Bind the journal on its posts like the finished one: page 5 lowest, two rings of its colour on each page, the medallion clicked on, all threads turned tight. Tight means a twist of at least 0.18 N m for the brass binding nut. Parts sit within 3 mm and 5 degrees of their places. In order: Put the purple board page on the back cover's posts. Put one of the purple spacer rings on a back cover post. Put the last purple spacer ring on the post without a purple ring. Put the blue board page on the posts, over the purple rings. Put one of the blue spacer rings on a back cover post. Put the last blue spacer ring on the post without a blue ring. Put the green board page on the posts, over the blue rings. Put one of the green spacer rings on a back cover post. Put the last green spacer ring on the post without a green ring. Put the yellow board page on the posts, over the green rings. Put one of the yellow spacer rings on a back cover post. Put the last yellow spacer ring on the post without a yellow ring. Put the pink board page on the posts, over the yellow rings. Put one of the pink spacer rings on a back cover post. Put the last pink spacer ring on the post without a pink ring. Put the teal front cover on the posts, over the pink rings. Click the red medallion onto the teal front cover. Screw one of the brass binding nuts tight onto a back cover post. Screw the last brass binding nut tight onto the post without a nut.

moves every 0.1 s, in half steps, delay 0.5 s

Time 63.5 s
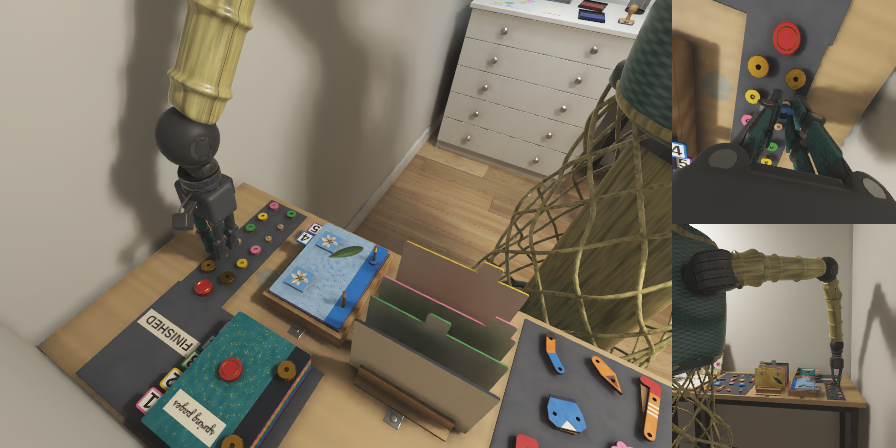C546 R447628360500600499414500551015e498470404

R587468448e537452442
R587470448e540456442
R587470448e543456441
R587470448e546458441
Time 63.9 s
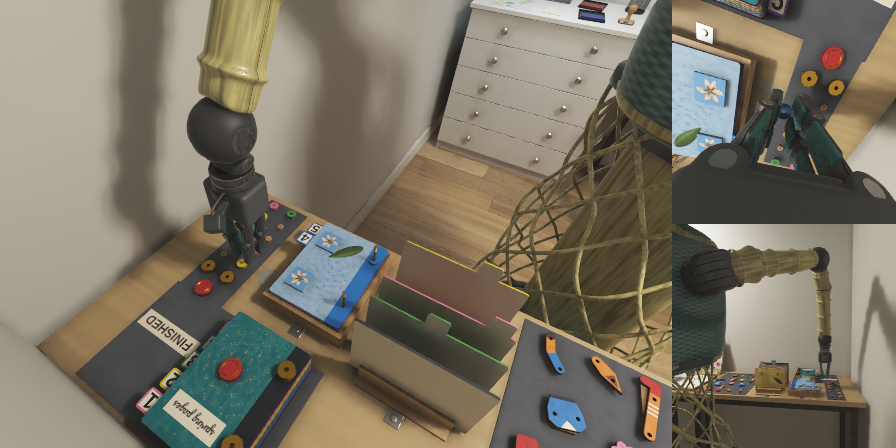C546 R465620349500600500414500551015e504457393

R581472454e546462447
R572476458e542468454
R553482468e531478469
R534488480e520486480
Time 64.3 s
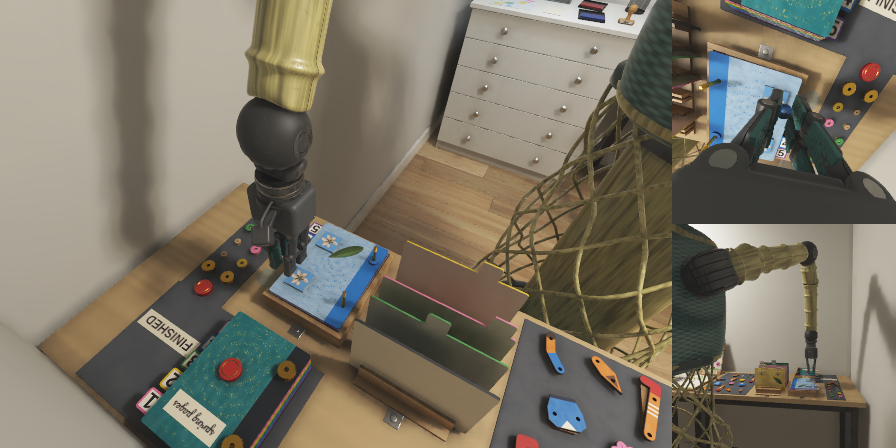C546 R484614338500600500414500551015e513447380

R515494490e508494494
Re501498501
hold
R500500500
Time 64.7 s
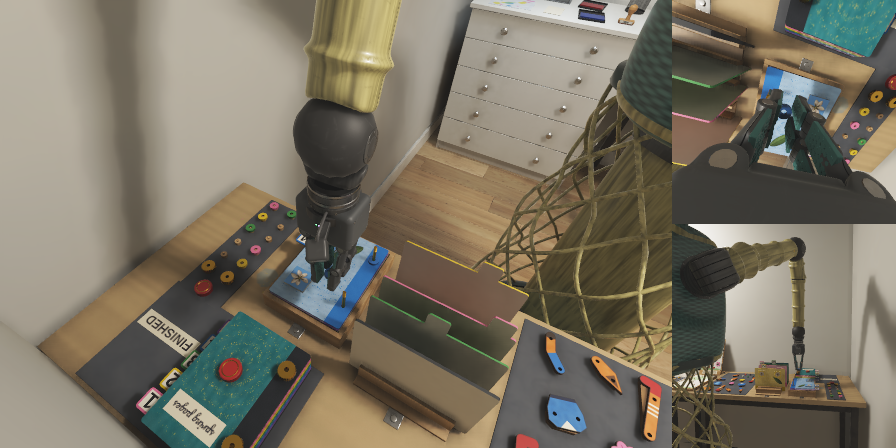C546 R499608330500600500414500551015e523440369

hold
hold
hold
hold
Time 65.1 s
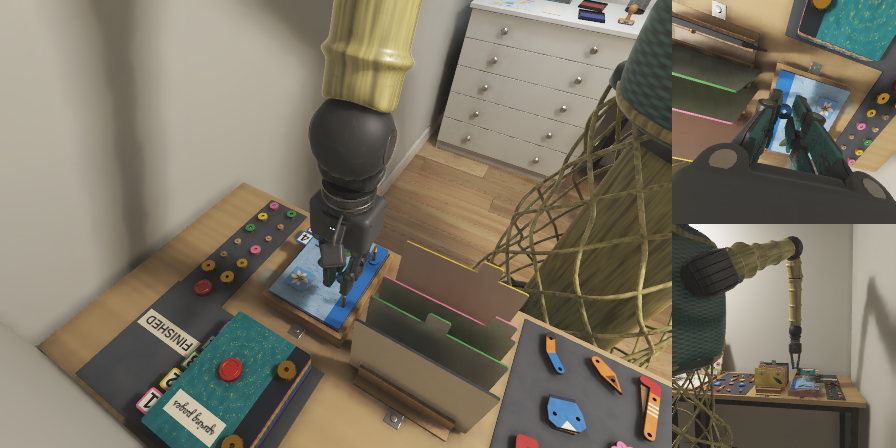C546 R501608328500600500414500551015e524439368

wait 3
R503522503
R506542503
R506542500
R503530497
R501522499
R501518501
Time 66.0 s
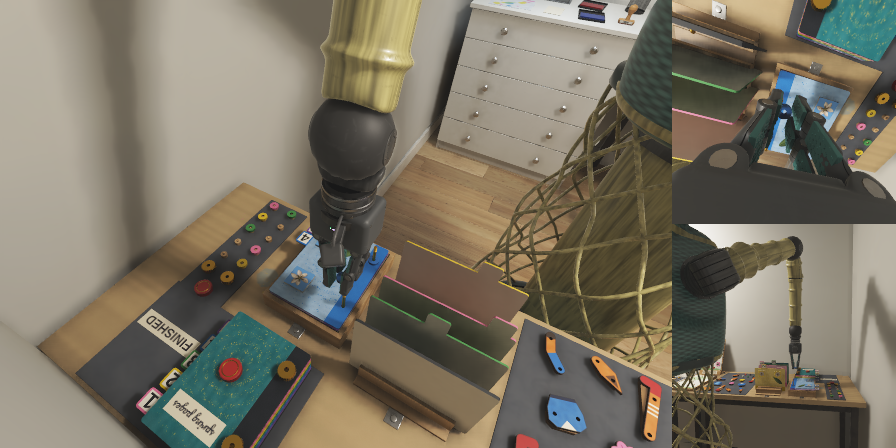C546 R501608328500600500414500551015e523440367

R501512501
hold
hold
hold
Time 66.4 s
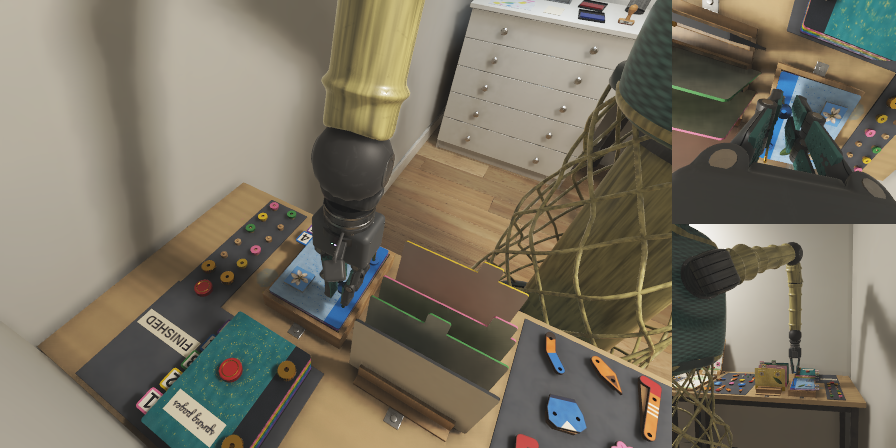C546 R502616328501600500414500551015e522446364

R500518500
R500540500
R500544500
R500532500
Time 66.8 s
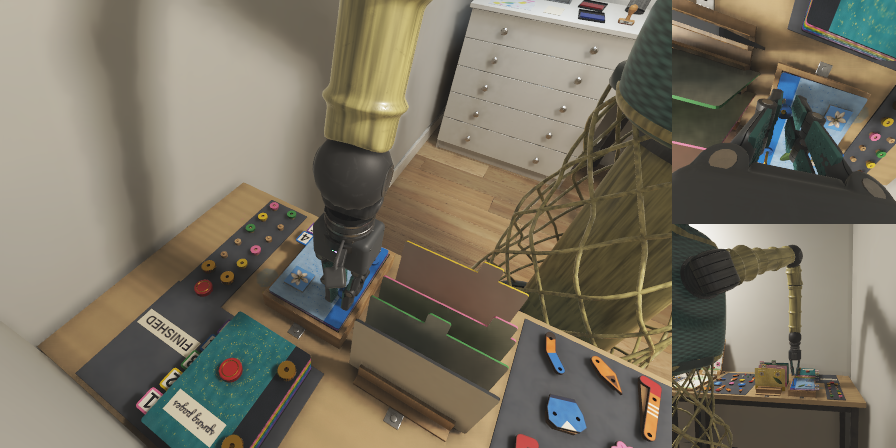C546 R502619328500600500414500551015e522448363

R501516501
R500504500500502500510
hold
hold
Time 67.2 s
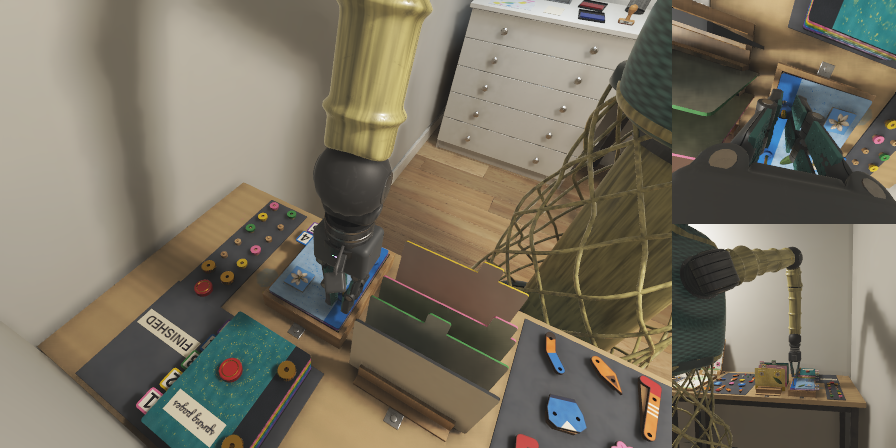C546 R502624328501600500414500551015e521453361

hold
hold
hold
R500472500
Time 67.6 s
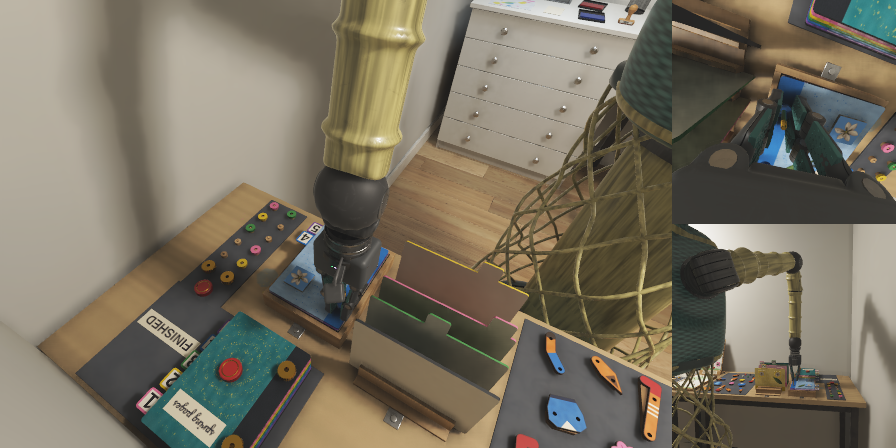C546 R502627329501600500415501552021e520455361

R501442499500498500510
R504416499501496501500
R508404497501490501500e523418528
R511396491504482501500e526416531
R514400486507476501500
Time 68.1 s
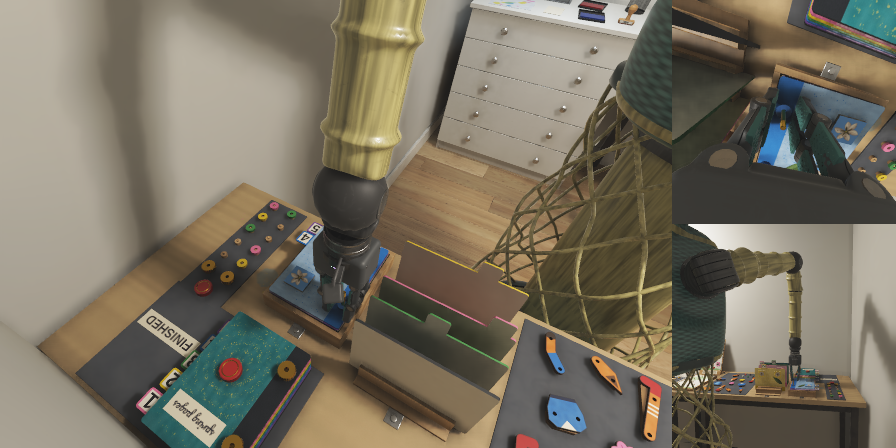C546 R502625329501600500415501552025e521453361

R518416484508472500500
R522436483508468500500
R522462483509466503500
R521480481509464503500
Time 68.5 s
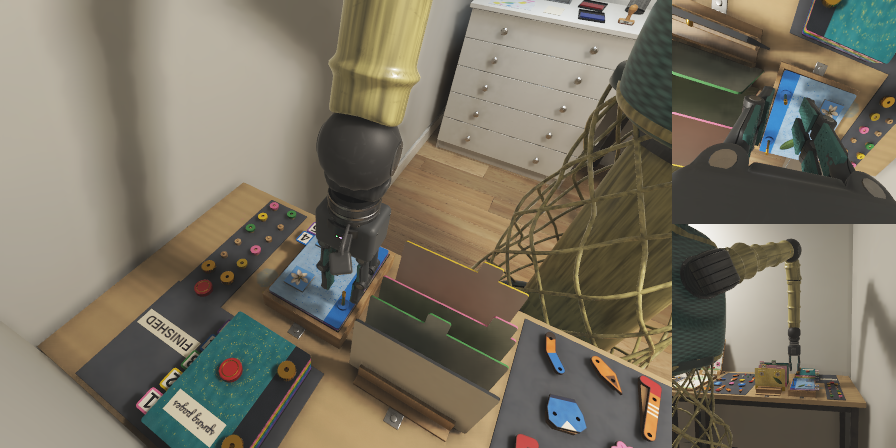C546 R503605328499600501411499545035e526436367

R522488480510464501500
R522490480508464500500
R522490483508464500500
R521490484509464503500
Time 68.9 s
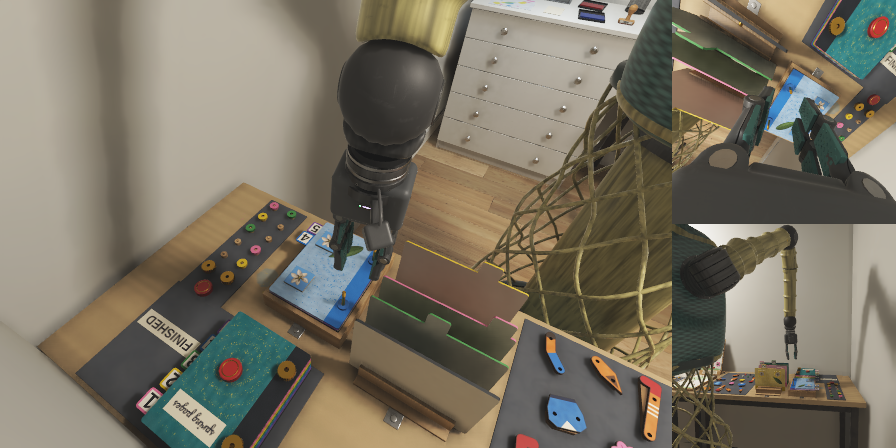C546 R508591324497600507403495524035e533425367

R522488483509466503500
R524488481509466503500
R524488481509464503500
R522490483509464503500
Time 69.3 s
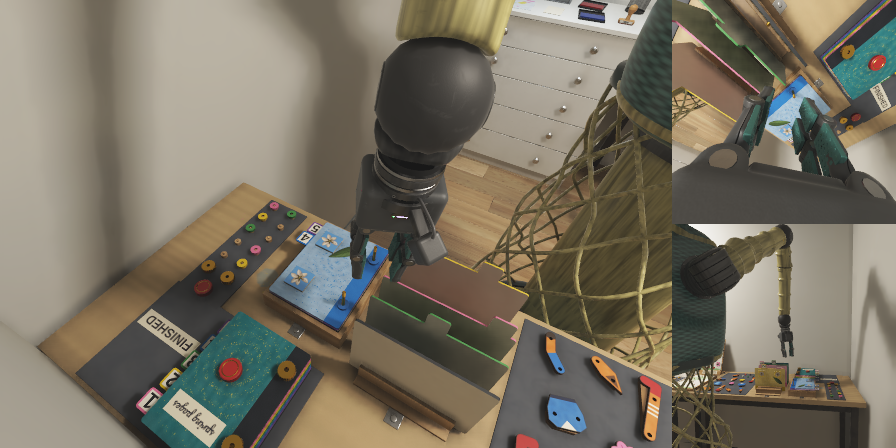C546 R512588320493599512400494496035e537424363

R522490483509466503500e514496489
R521490481508466500500e500500500
R521490481508464500500e490502507
R522490483509464503500e486504511
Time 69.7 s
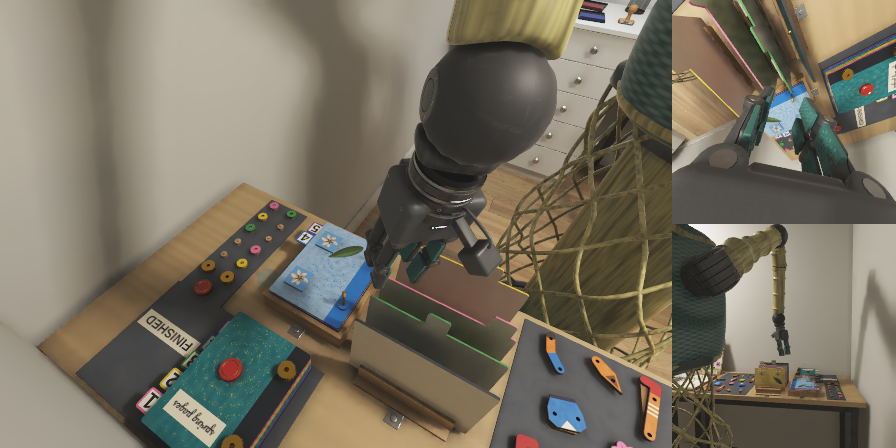C546 R517586316487598516405492469035e543422358

R522488483509466503500e486506511
R521488481509466503500e500502500
R522488480509464503500e511496491
R524490481507466501500e500500497
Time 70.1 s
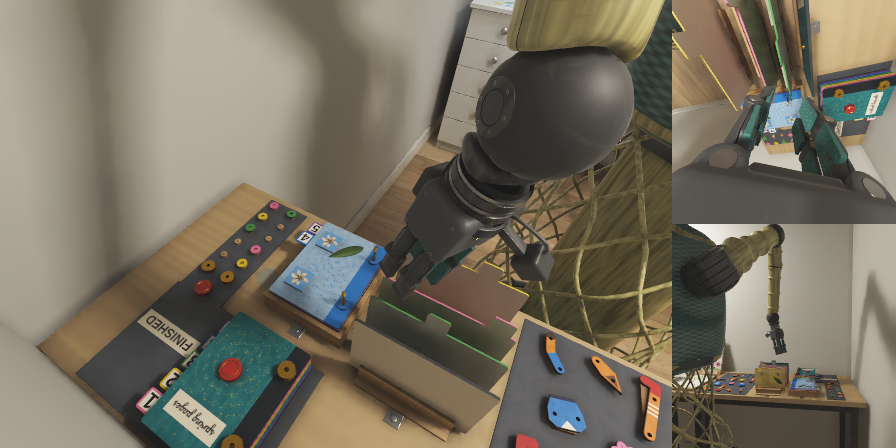C546 R522584312481597518417494445035e544422357

R520492486507470501500e485508507
R513494490506478500500e489506506
R506498494503488500500e499502501
R503498497
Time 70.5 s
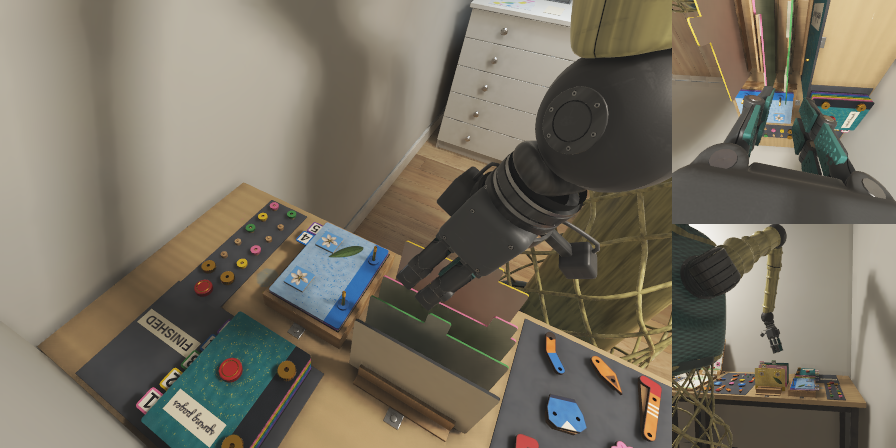C546 R526581308474595519434497425035e544422357

hold
hold
hold
R504530499500500500484e486528489
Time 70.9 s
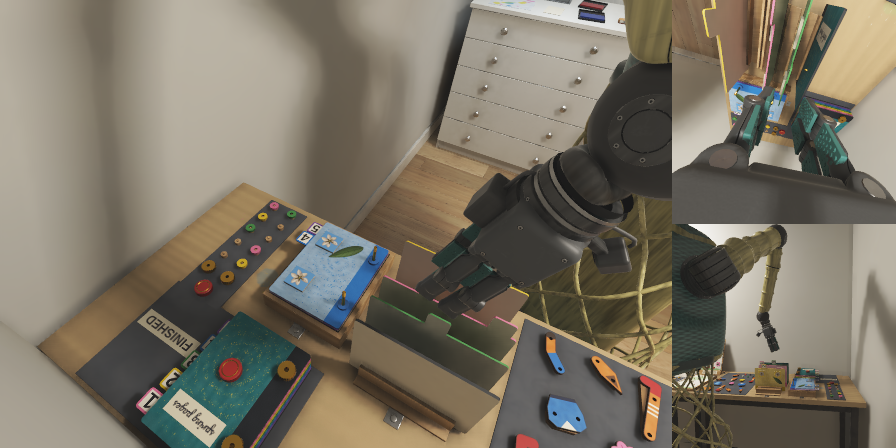C546 R529580306471594518448500415035e542423358

R511558494e464556485
R514576494501500499500e457572484
R510576496e455578489
R507572498e466572486
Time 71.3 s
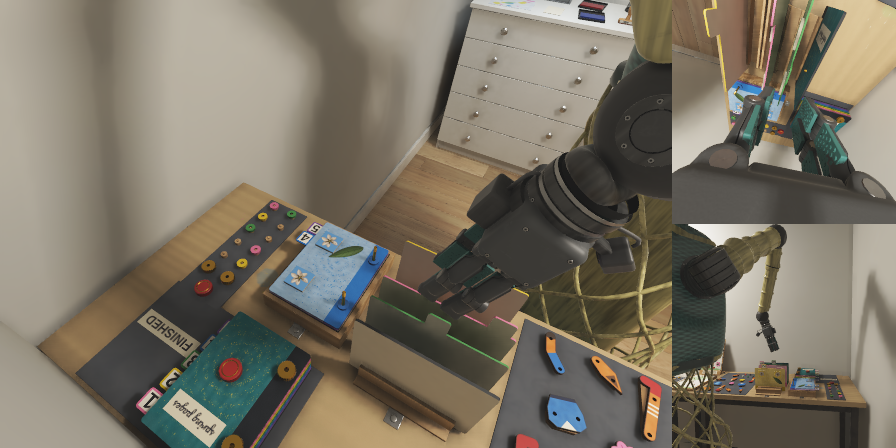C546 R529580306471594518448500415035e543423358

R503564500e480558480
R501554501e479550490
R501542499e469550506
R500524500e476532510
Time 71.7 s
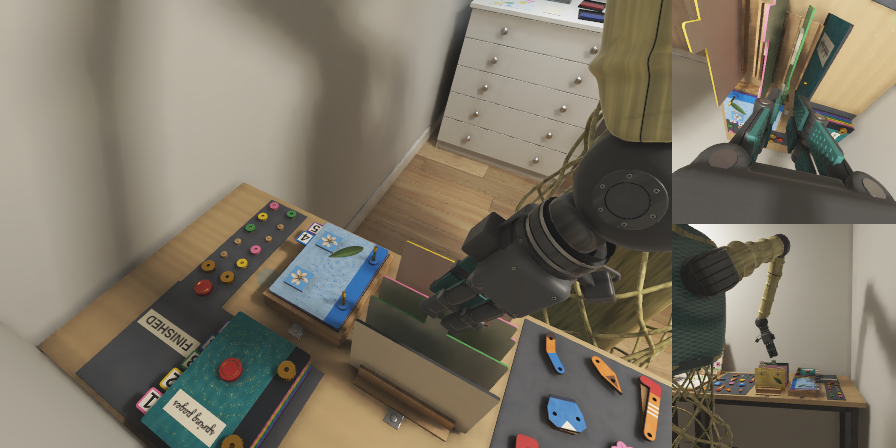C546 R532594305471594518448501415019e534437355

Re490512504
R501498501
R504498499500500500481
hold
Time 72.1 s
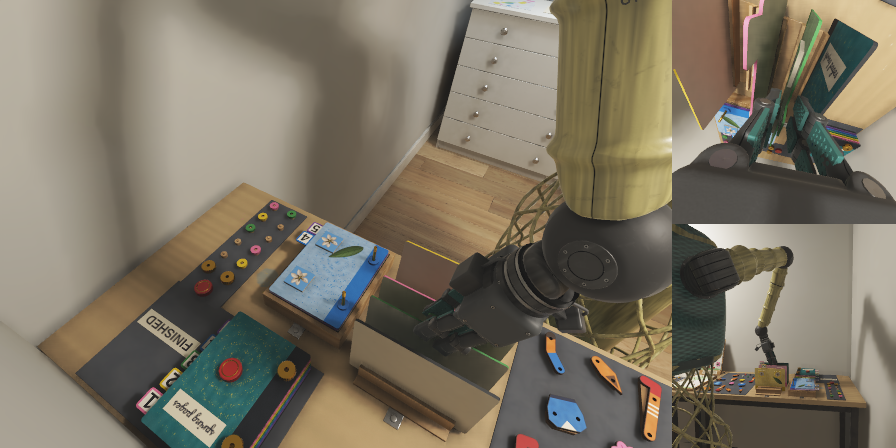C546 R532606305471594518447500415019e528449354

hold
hold
hold
hold
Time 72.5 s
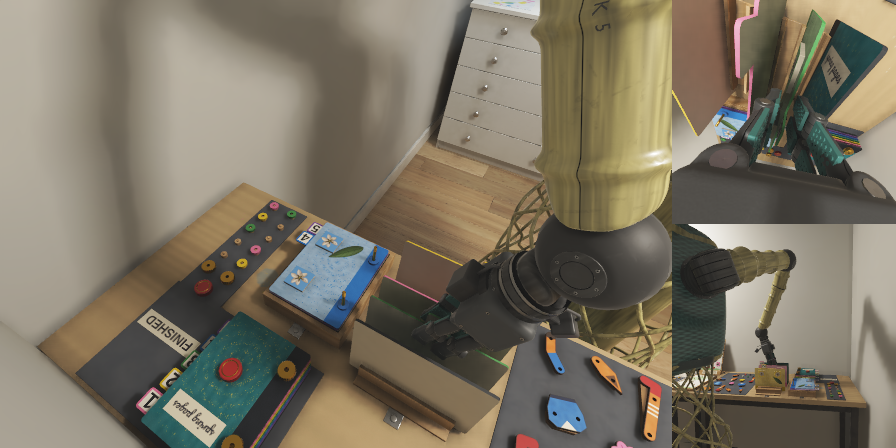C546 R532607305471594518447500415018e527451354

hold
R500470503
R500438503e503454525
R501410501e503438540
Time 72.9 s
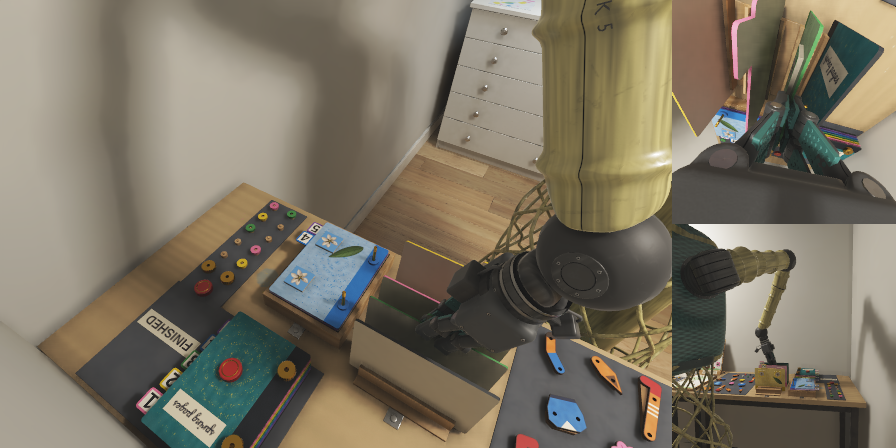C546 R532607305471594518447500415002e527451354

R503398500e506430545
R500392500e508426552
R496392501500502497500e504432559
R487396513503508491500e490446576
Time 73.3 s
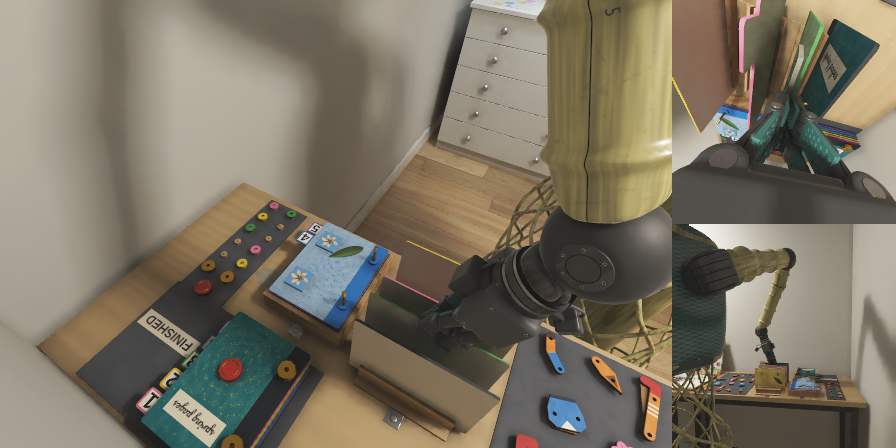C546 R532601305471594518447500415003e528446357

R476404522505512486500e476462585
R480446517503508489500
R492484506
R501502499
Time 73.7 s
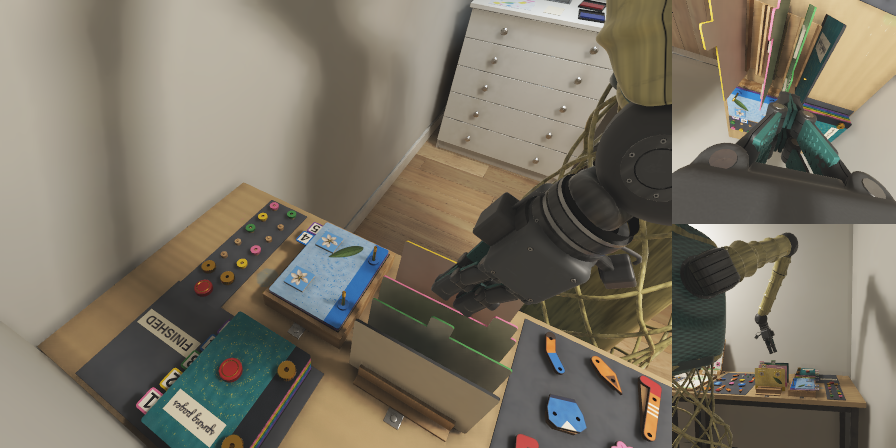C546 R532578305472594518447500415000e529430368

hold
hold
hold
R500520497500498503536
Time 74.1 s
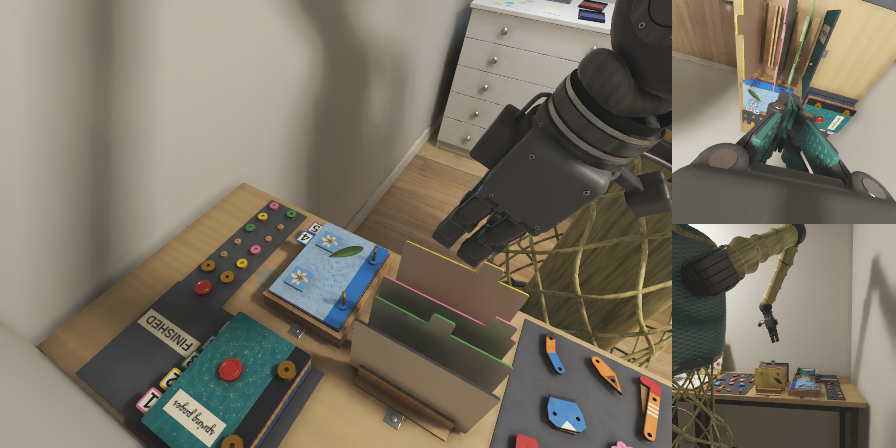C546 R529566309479596520443505418000e526425380

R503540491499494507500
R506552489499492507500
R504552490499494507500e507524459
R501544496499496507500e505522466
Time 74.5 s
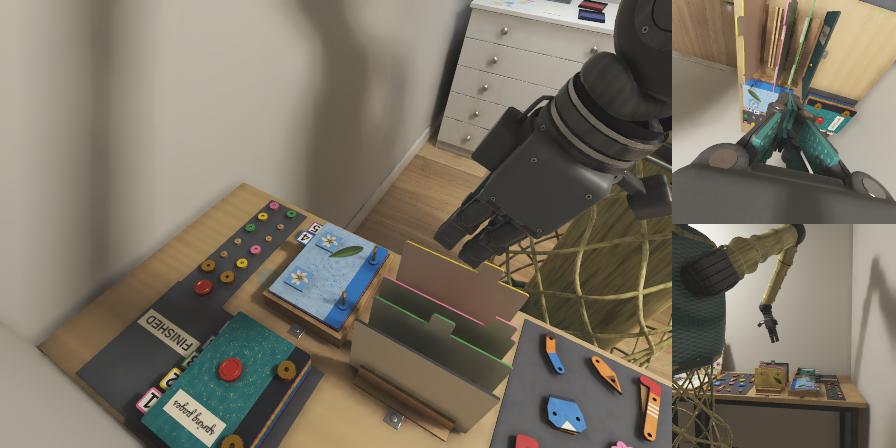C546 R529566308479596521443505418000e526425380

R500528497497496506500
R500512497
hold
hold
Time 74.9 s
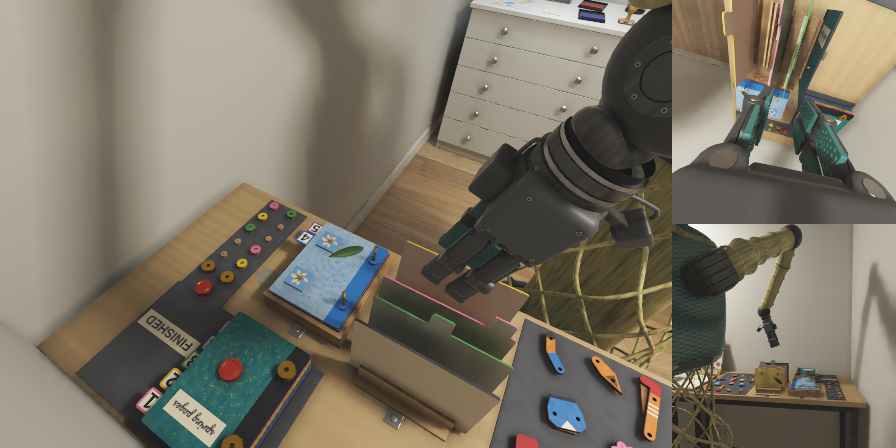C546 R529576306474594519446502416036e528429371

hold
hold
R507522498500500500483
R513544496
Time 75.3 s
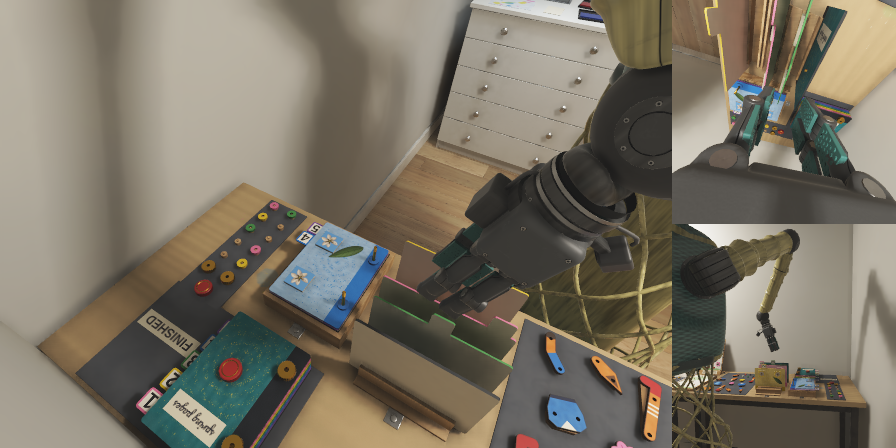C546 R529580306471594518448500415036e529431368

R517560494e500542463
R515564493e498548462
R513562496e498546465
R507554498500500500500e498540470
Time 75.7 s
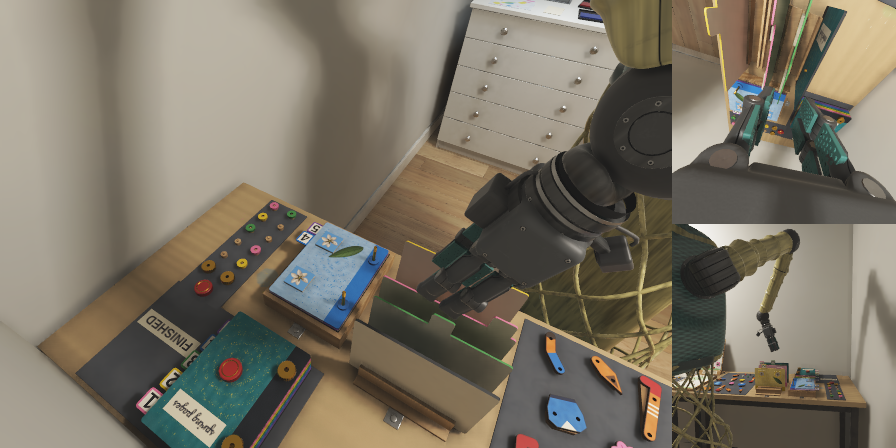C546 R530581306471594518448500415034e529432367

R504552499e498538476
R503550500e498536479
R500542500e497532483
R500528500e498522487
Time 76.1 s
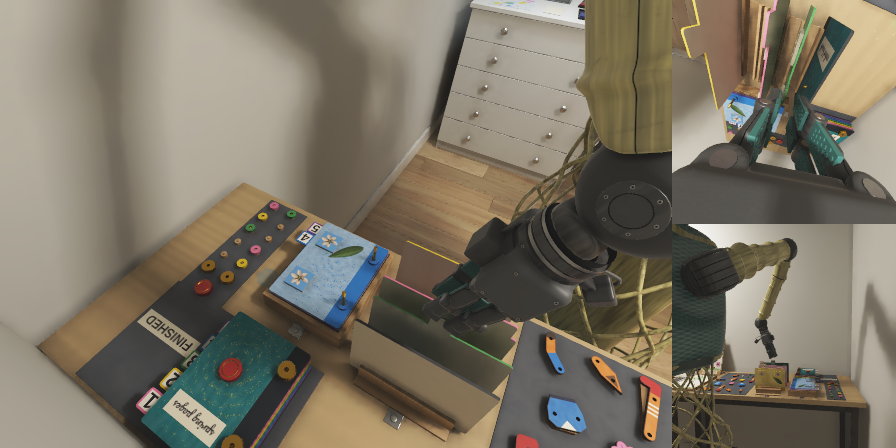C546 R533595305471594518448500415019e528441359

R501516501
hold
hold
R500500500500500500481
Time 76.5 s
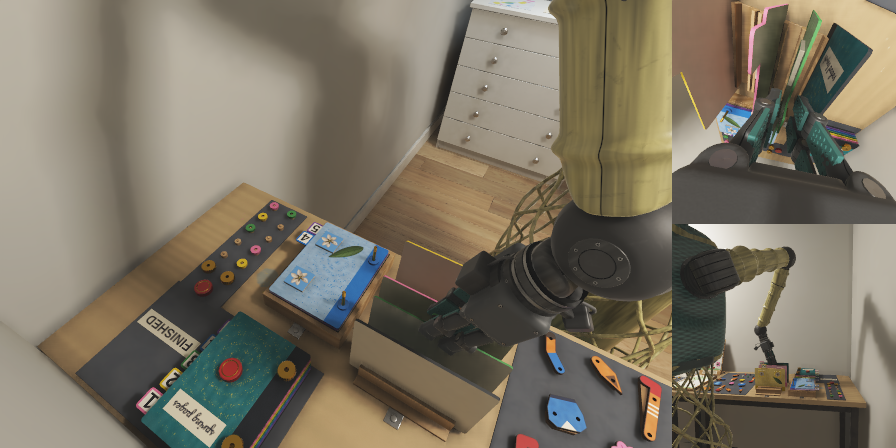C546 R533605304471594518448500415019e528449354

hold
hold
hold
hold
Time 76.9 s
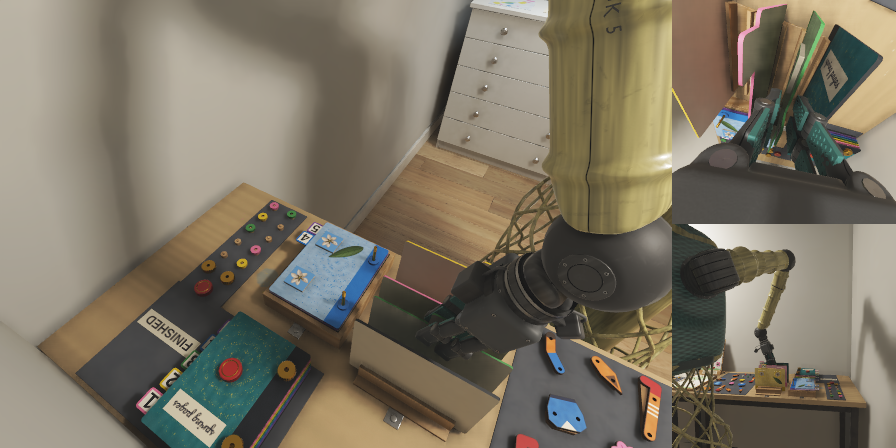C546 R533607304471594518448500415019e528451353

hold
R503470503
R503438503e502454527
R501408501e502436541
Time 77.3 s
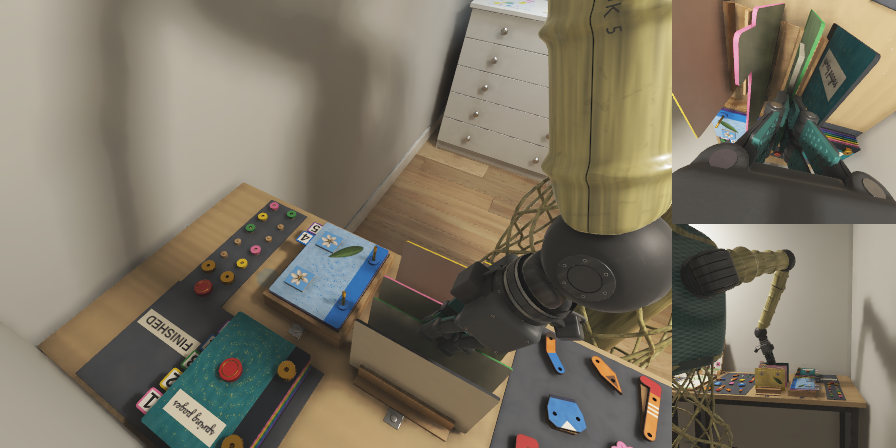C546 R533607304471594518447499415002e528451353

R501396501e503430548
R499390501e506428554
R494392503501502499500e504432559
R487394513503508491500e490444576
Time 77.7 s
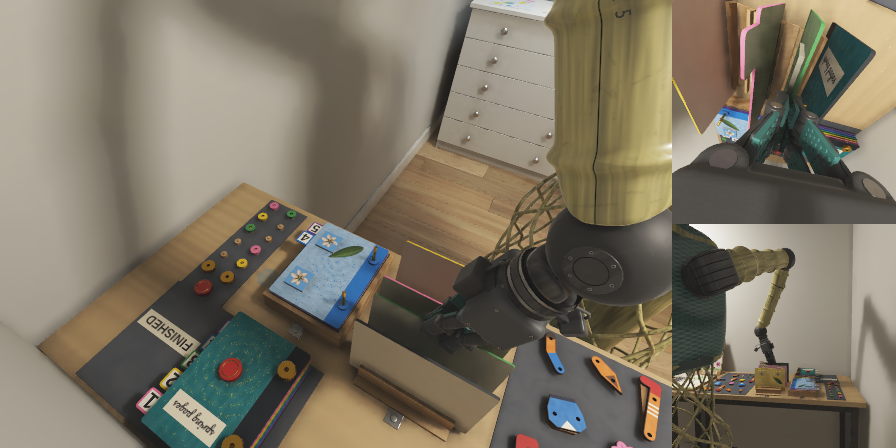C546 R533601304471594518448500415002e529445356

R478400523504514484500e473460591
R465426536505518477500
R455452543507522473500
R454482544507524470500
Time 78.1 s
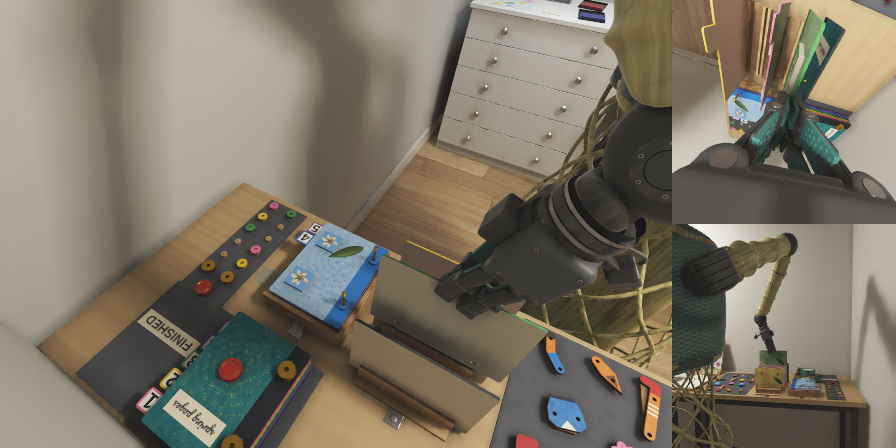C546 R533578305471594518448500415002e530430367

R457500542508524472500
R458510543508524472500e446558561
R458512540508524472500
R458516543507524470500
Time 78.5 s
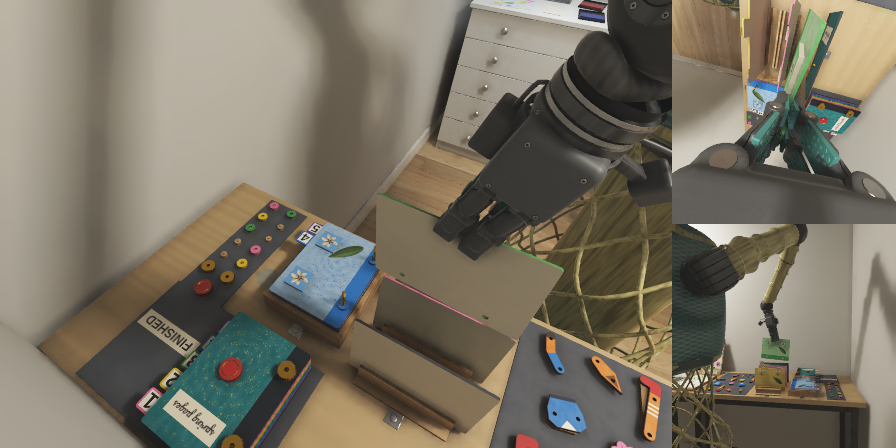C546 R526562312488596524438512422002e522426387

R459516542507524470500
R462514539508522472500
R464512537508522472500
R464516537508524472500e471560544
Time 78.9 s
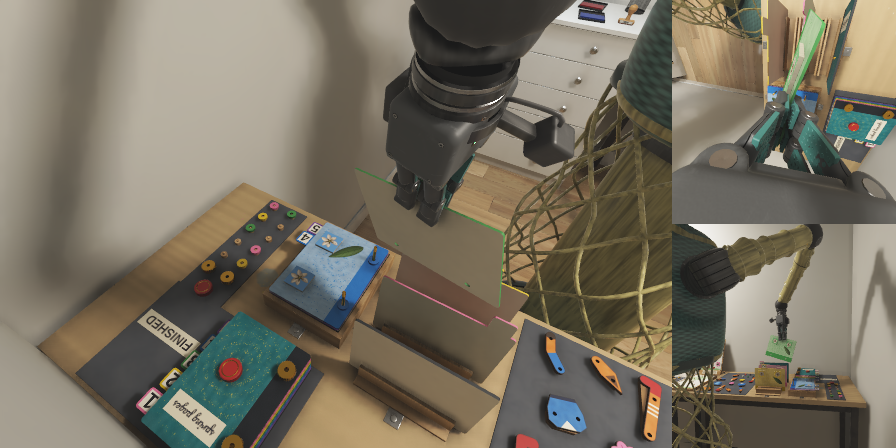C546 R517563321514595529430530435002e510436401

R462518539507524473500e472562543
R464524537507524473500e475564534
R465528533508524472500
R468534533508522472500
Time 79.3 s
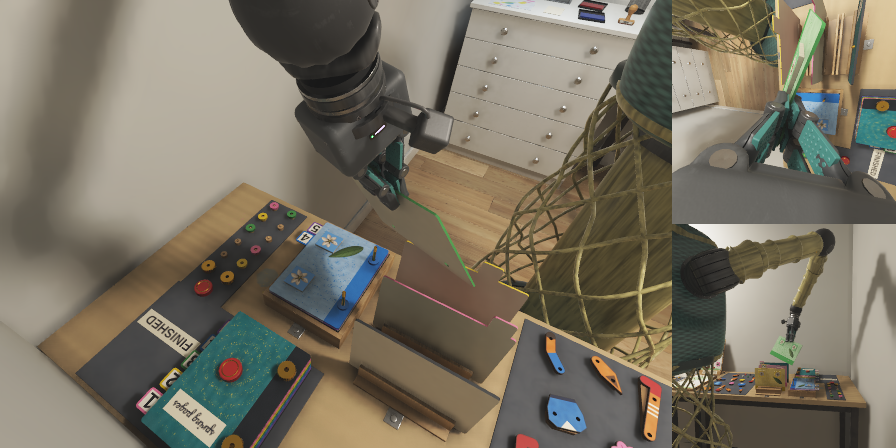C546 R508566330539587529429549450002e503448412

R469536531507522470500
R469540531505524472500
R471540530507524473500
R472540529508524472500
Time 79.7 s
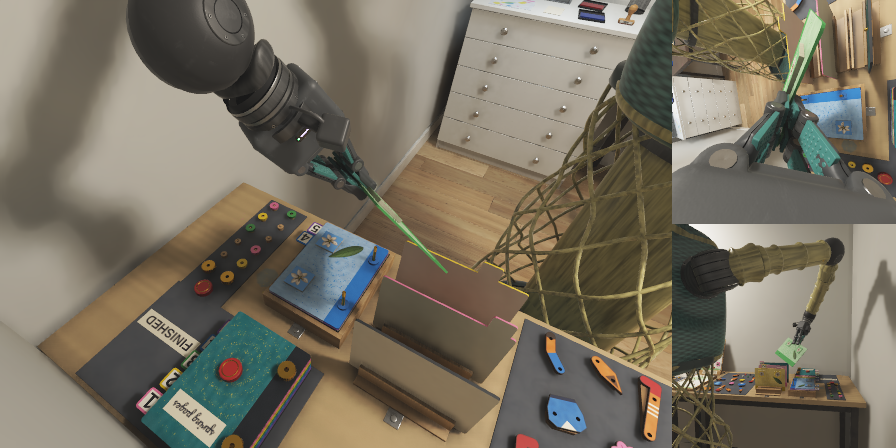C546 R500571338562575524433566466002e497462420

R473540524508524472500
R475544523508522472500
R476546524505522472500
R478550523505524472500
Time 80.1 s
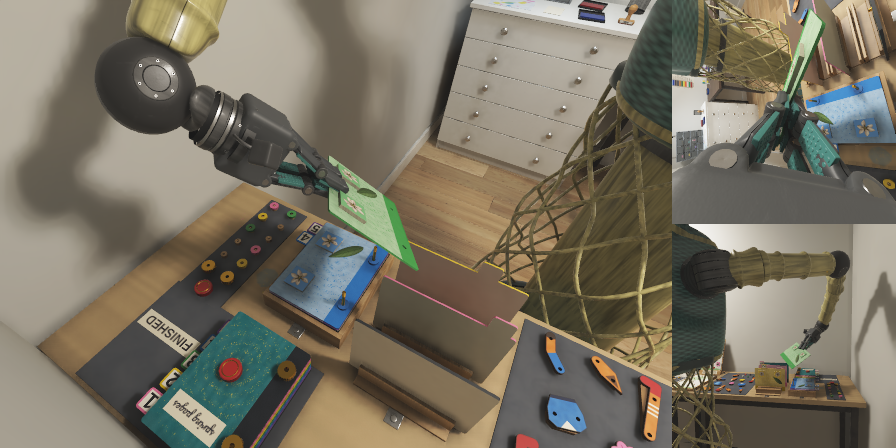C546 R493579345580559515444581480002e494477424

R480554520508524472500
R483556517508524472500
R486554511507522473500
R490546510505520477500
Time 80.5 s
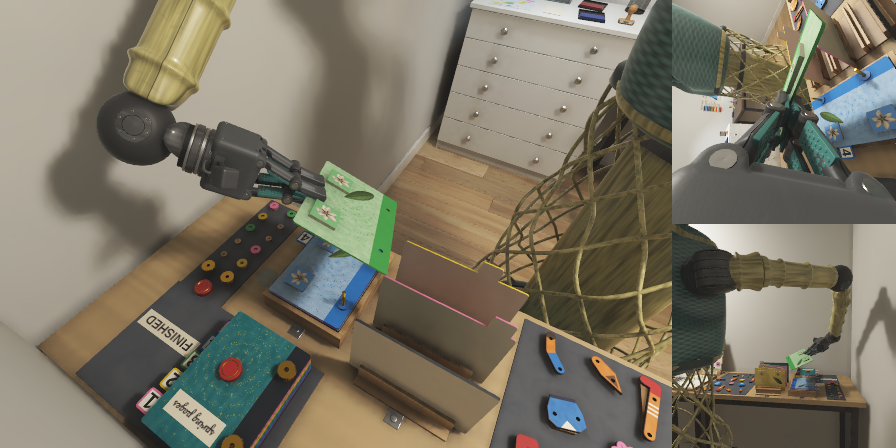C546 R488588351592539503461592493002e493493426

R494536506504516482500
R497518503
R500506500501502496500
R501498499
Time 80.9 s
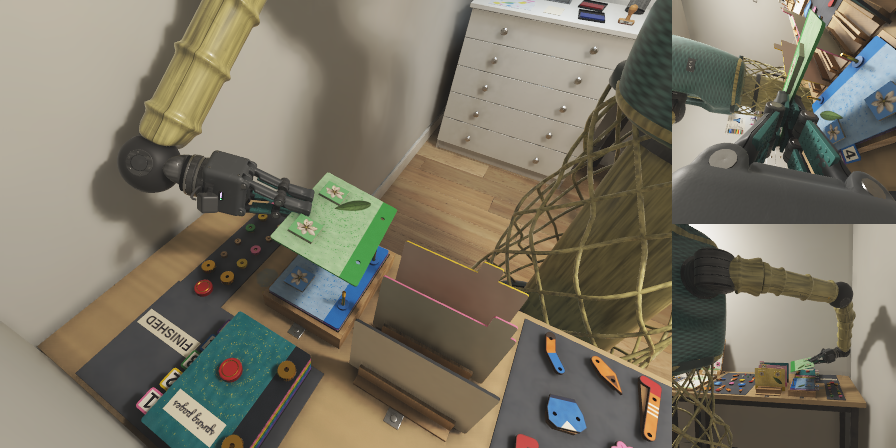C546 R483600354597519487481598503002e494512426

hold
hold
hold
hold
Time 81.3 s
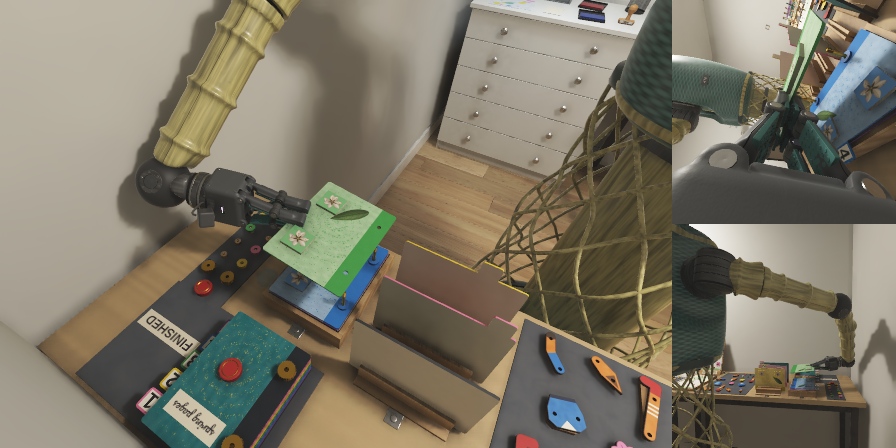C546 R482605356597511481490599506002e495520426

hold
hold
hold
R503500497
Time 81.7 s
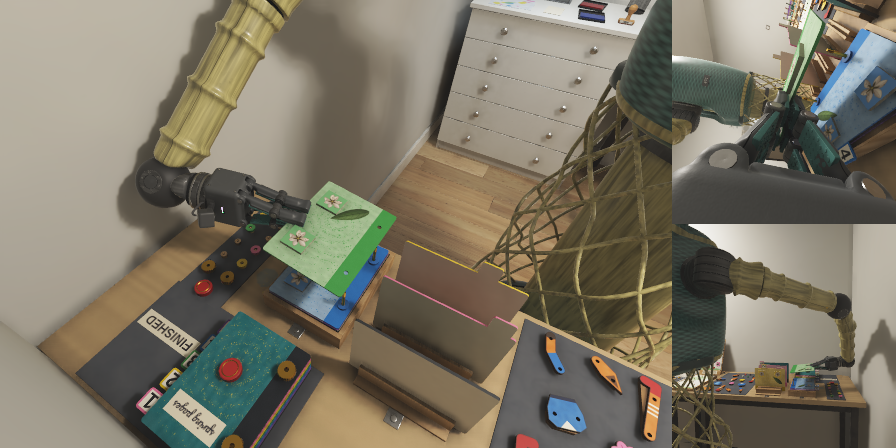C546 R482605356598511481490599506002e495520426

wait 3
R500520500
R499542499
R501550499
R500542497
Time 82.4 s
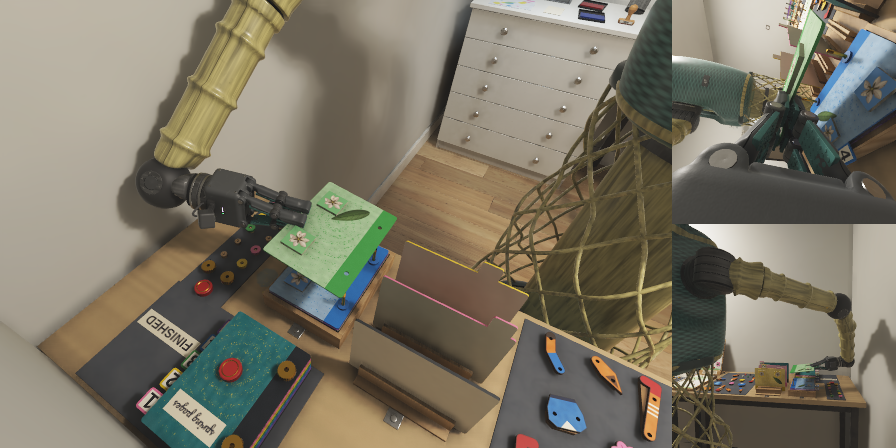C546 R482605355598511481490599506002e495520426

R501532499
R503522500
R503518500
R501516499
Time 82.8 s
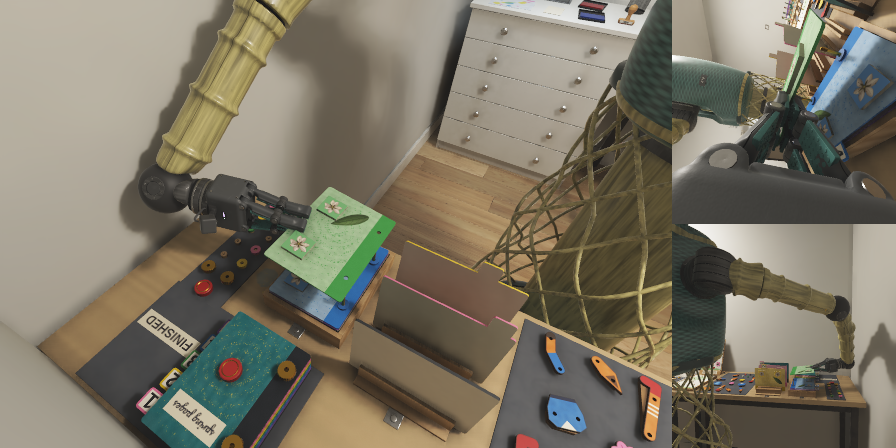C546 R482611355598511481490599506002e496526423

R501512499
hold
hold
hold
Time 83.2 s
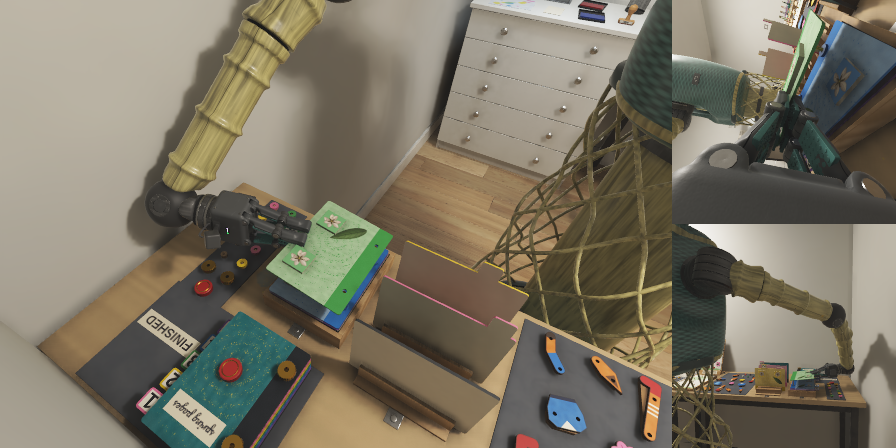C546 R482617355598511481490599506002e498531420

hold
R501514499
R501526499
R501530499
